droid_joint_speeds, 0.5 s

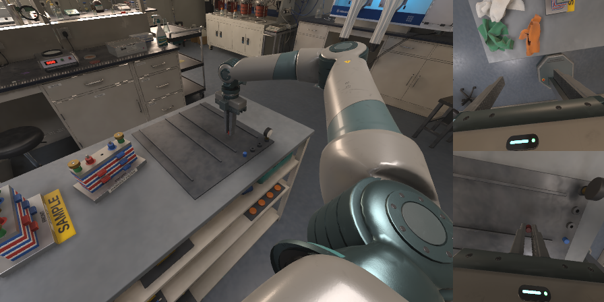R joints 104 64 -118 84 98 -75 -73, 609 -544 52, 0 0 -100, -100 -2 0, 15. L joints 136 68 -94 120 -54 113 -121, 385 377 381, -1 0 -100, 0 -100 0, 128. Torso joints 699. Base. Head -43 42. Camera 115 -58 570, 54 -51 -68, -69 -73 0

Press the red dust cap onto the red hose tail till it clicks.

[0.11, -0.29, 0.06, 0.14, 0.10, -0.10, 0.29, 0.95, 0.00, 0.00, 0.00, 0.00, 0.00, 0.00, 0.00, 0.00, 0.000, 0.000, 0.000, 0.000, 0.00, 0.00]
